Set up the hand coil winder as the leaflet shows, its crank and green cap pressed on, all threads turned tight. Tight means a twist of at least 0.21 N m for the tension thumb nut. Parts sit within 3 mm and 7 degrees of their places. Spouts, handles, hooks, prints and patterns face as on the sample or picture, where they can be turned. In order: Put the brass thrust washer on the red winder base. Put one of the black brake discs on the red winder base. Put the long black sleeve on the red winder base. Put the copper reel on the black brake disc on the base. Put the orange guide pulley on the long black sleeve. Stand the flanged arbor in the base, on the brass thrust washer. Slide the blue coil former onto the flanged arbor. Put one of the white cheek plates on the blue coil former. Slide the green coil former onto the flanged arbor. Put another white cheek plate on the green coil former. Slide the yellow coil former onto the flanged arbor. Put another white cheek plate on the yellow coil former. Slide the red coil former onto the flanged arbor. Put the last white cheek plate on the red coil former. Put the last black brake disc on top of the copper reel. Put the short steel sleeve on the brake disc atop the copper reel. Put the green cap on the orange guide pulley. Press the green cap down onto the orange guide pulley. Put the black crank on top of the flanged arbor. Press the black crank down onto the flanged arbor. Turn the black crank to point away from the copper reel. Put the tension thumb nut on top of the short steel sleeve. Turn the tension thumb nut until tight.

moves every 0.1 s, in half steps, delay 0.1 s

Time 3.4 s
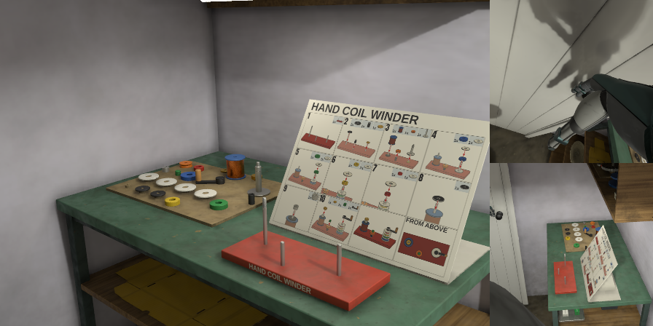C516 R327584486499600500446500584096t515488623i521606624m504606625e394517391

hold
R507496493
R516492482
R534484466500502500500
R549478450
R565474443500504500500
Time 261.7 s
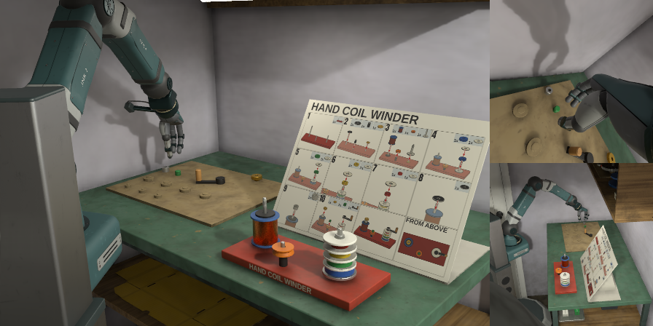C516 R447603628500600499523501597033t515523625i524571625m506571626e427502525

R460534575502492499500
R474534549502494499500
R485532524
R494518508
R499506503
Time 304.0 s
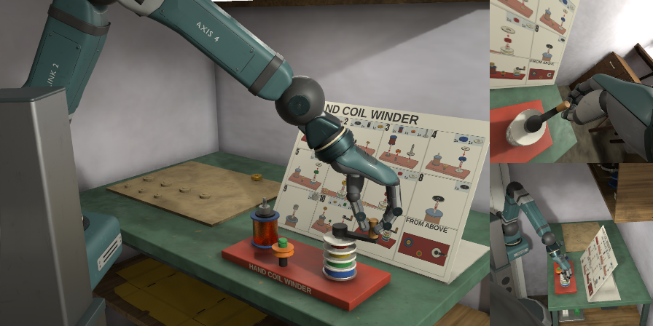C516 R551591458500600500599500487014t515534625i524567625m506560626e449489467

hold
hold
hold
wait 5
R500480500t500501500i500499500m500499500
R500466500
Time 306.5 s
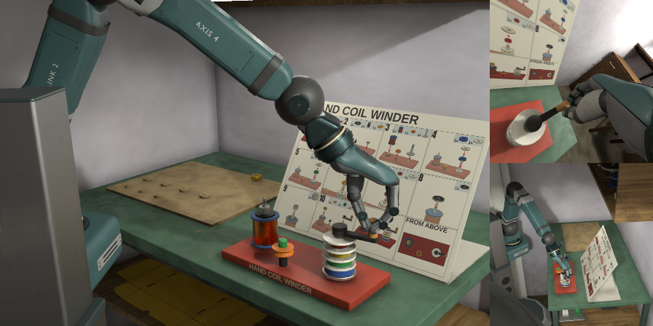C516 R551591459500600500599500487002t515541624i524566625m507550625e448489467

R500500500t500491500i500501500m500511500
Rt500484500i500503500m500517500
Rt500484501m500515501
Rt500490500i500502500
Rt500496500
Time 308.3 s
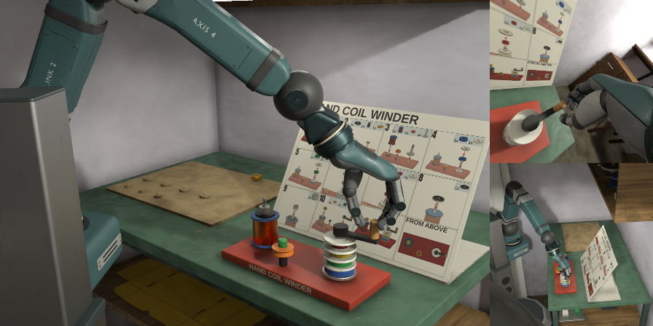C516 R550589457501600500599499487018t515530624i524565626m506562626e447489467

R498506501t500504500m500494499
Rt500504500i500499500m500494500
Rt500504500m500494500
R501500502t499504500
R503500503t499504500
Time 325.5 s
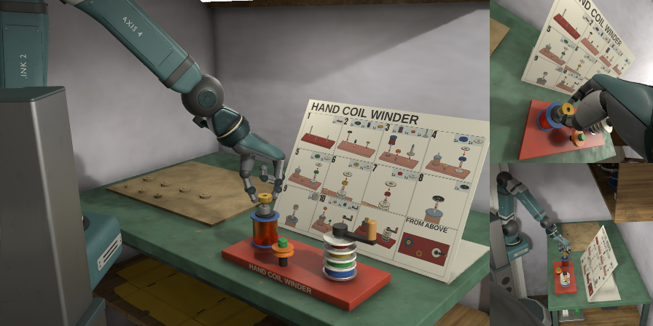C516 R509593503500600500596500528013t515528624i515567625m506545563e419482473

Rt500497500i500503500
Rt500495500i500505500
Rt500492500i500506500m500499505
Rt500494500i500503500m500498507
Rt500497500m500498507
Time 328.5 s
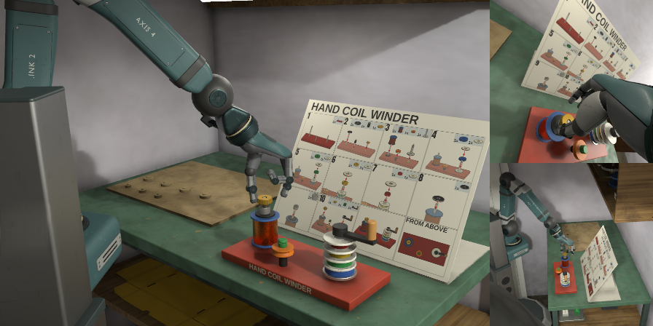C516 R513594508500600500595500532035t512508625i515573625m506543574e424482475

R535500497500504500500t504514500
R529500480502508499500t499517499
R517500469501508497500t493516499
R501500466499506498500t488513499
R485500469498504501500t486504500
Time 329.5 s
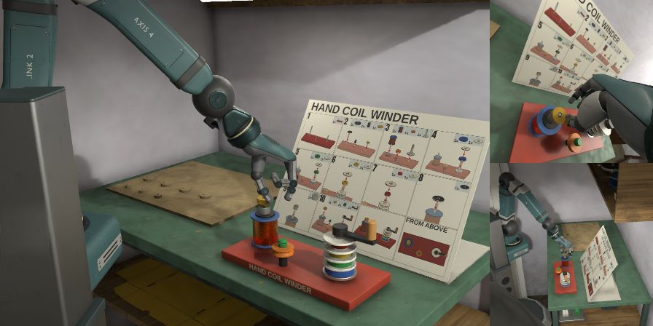C516 R513593503500600500596500527012t504531621i515573625m506543574e423482474

R494506534500492500500t508486503
R510506530500494500500t512493502
R525502523t510501501
R530500509500502500500t511508501
R534500495500504500500t507513501
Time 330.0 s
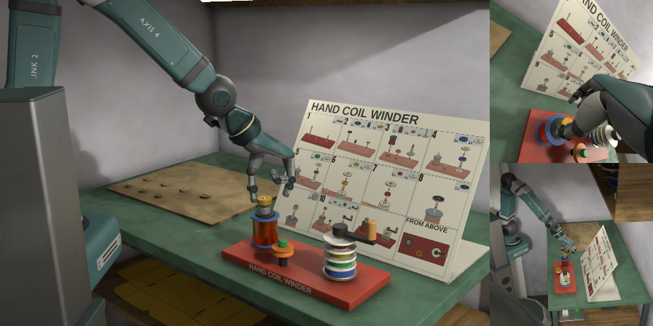C516 R514594509500600500595500532039t514505624i515573625m506543574e425483475

R530500482500506500500t502518500
R520500470501508497500t498520500
R501500466501508497500t492518499
R490500470499504498500t486519499
R483500480t479517499
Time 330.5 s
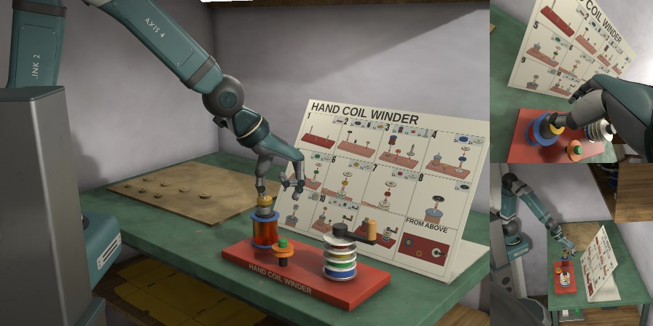C516 R517594503499600501597501524028t541515623i515573625m506543574e428483475

R476500491t473514500
R474502504499492498500t469508501
R479502518498490501500t467503501
R489504525498488501500t467499501
R499506528498488501500t469496500
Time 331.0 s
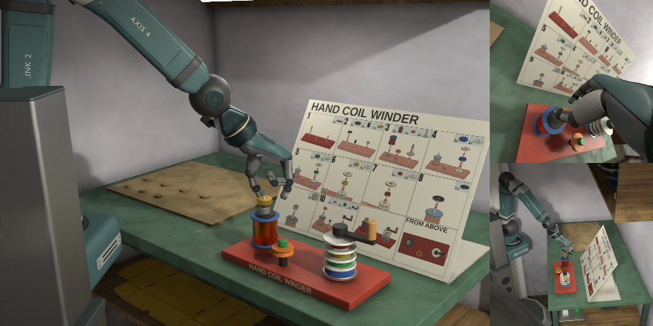C516 R512593505500600501596500527012t531531622i515573625m506543574e422482474

R512506523t472495499
R521508518499494498500t473495498
R518508511499496498500t474497497
Rt475499497
hold
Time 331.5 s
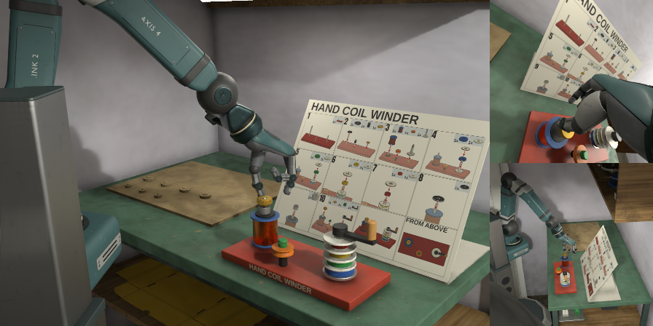C516 R514593510499600500595501531024t517519624i515573625m506543574e426483475

Rt476503496
hold
R505508496499498498500t475504496
R511506494
R513506496499498498500
R515508495499498498500t474506496
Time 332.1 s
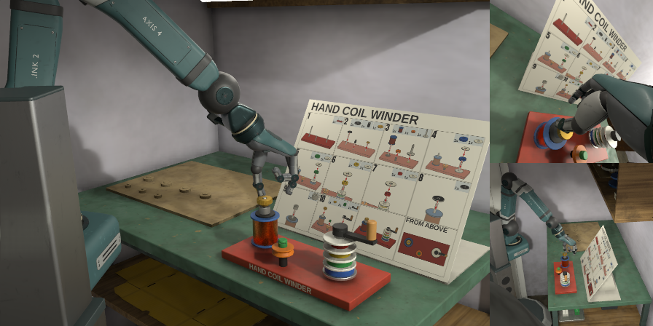C516 R515593509499600500596501530027t519517625i515573625m506543574e426483476

R515508493499498498500t473508496
R512508492499498498500t472510496
R499500498500498500500t470512496
Rt468514495
hold
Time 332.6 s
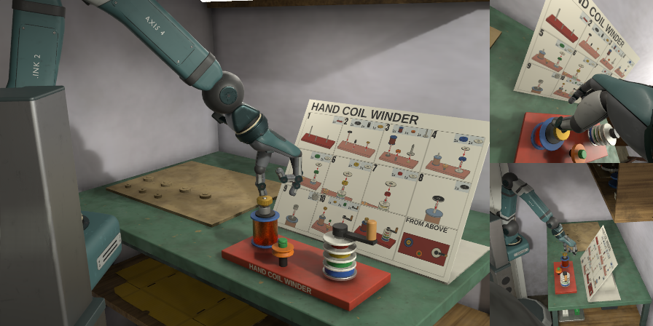C516 R517593508498600502597502526027t525517625i515573625m506543574e427483476

R503502503t469511495
Rt469511495
hold
hold
R498502501
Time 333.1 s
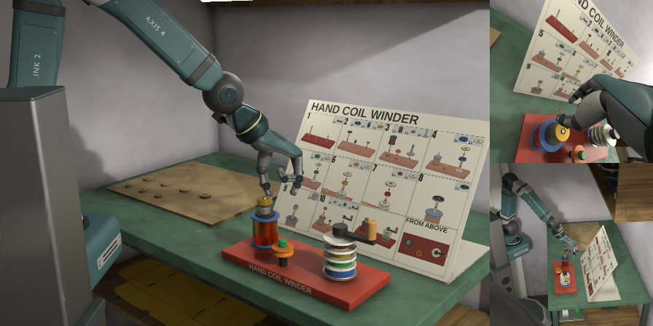C516 R518593508499600502596501526014t510529623i515574625m506543574e427483476

Rt495496500
Rt512493503
R505504502t516493504
R508506499t516493503
R506510500500502500500t515493503
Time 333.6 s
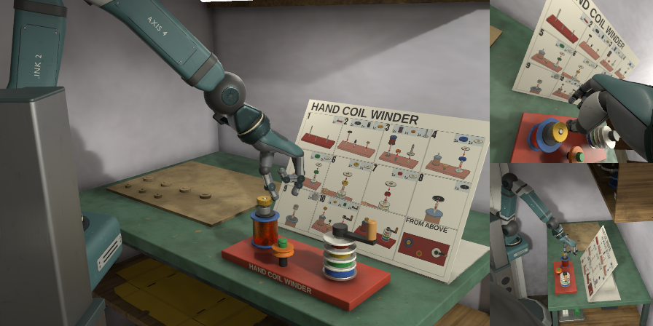C516 R518593508499600501596501529017t502527622i515574625m506543574e428483476

R503512497t512492502
R503510490501504502500t513491502
R502506487t512490502
R500504487500504500500t510490502
R497504486t506489501
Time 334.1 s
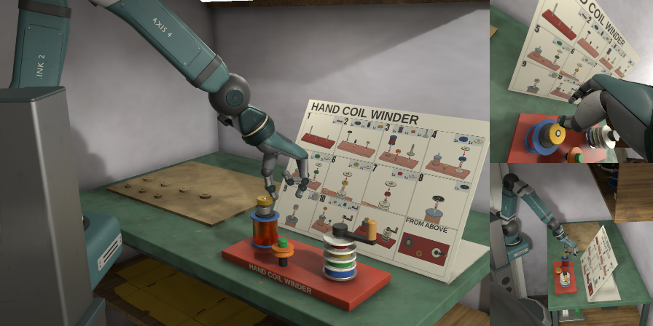C516 R520594507498600501596501527019t519524624i515574625m506543574e430483476

R496506487500504500500t502489501
R493506485500504500500t501488501
R490506484t496487501
R489506485500502500500t493485502
R497498499500500500500t490483502
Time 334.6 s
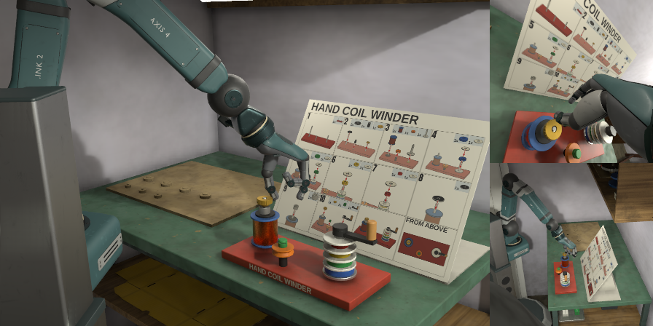C516 R520594504499600501597501524017t527527623i515573625m506543574e429483476

Rt489480502
Rt492480501
Rt491481500
R493502498t491481500
Rt492480500
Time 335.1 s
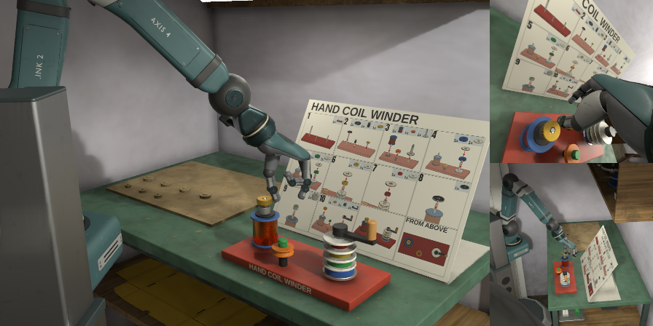C516 R521594504499600501597500524021t516523624i515574625m506543574e429483476

hold
Rt502486500
Rt505491500
Rt507494500
Rt509497500
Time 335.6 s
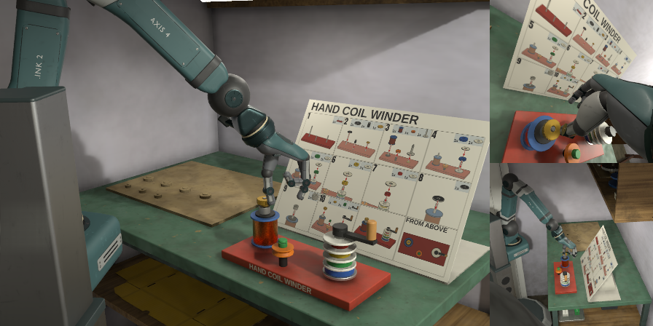C516 R520594504499600501597501525031t506512624i515574625m506543574e429483476

R497500499t511498500
Rt512499501
Rt514500501
Rt515502501
Rt517503501
Rt518503501
Rt519503501
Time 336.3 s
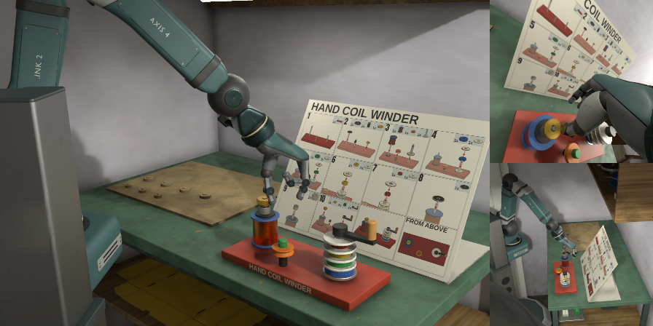C516 R520594504499600501597501525028t507516624i515574625m506543574e429483476

Rt520502500
Rt520499500
hold
Rt508493501
R494504494t501492501
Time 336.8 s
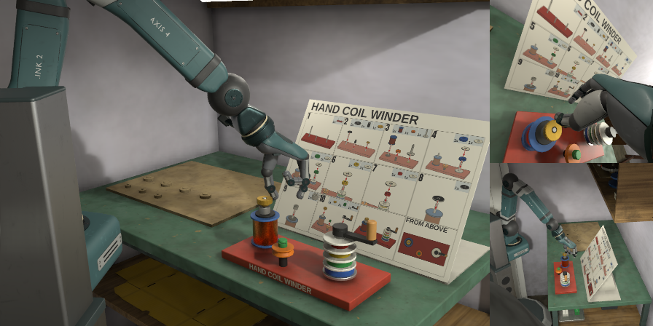C516 R520594504499600501597501525018t527525623i515573625m506543574e429483476

R489504493t498491501
R487506492t496489502
R485508492t494486502
R482508491t492484503
R500500500500500500500t489480503
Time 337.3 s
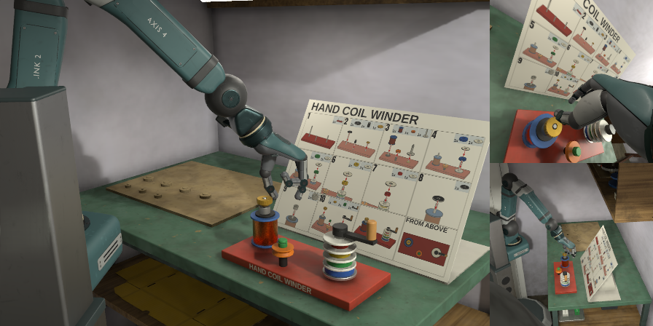C516 R519594503499600501597500524013t529531622i515573625m506543574e427483475

R503498501t487476503
Rt486476502
Rt486478501
Rt488477500
R491506499t490477499
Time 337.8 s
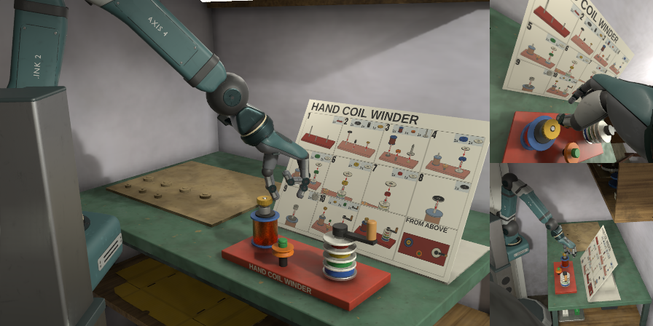C516 R520593504500600502597500523018t518525624i515574625m506543574e428483475

Rt497480499
Rt502488500
Rt505495501
Rt508500501
Rt510504501
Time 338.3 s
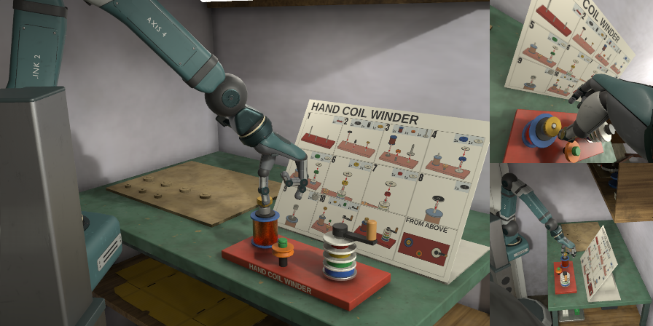C516 R519593503499600501597501524038t505505624i515574625m506543574e428483475

Rt511507501
Rt513509501
Rt514511501
Rt516512501
Rt517514500
